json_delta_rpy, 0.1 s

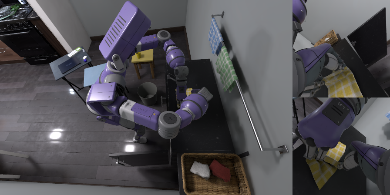R 536 -50 873, 0 -12 -99, 1 99 -12, 0, tips 13 39 125, 17 52 126, 4 49 126, -12 47 122. L 437 -59 876, 0 -12 -99, 1 99 -12, 0, tips 12 -43 125, 22 -46 124, 4 -51 126, -13 -47 122. Base. Camera 349 -537 1750, -14 52 -84, 99 3 -15

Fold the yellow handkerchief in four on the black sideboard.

{"right": {"position": {"x": -0.1, "y": 1.9, "z": 1.1}, "rotation": {"roll": -0.4, "pitch": -0.3, "yaw": 0.0}}, "left": {"position": {"x": 0.0, "y": 2.7, "z": 1.1}}}
